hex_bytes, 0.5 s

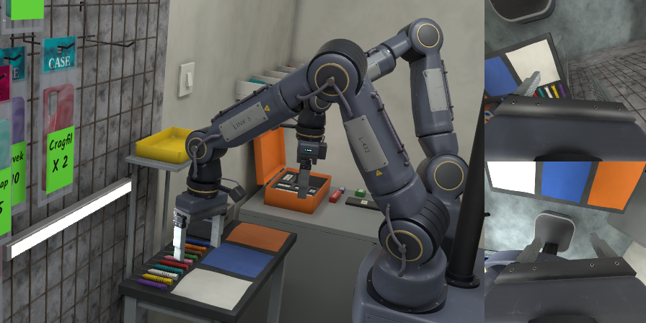R 196 493 1526, -1 100 -1, 9 1 100, 98. L -36 566 1274, 0 100 1, -65 1 -76, 98. Base. Camera 713, 3 28 96, 99 -10 0

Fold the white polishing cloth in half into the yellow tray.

A9D6FE92381E8103F13878127AA8768227E6BBE37E800800800
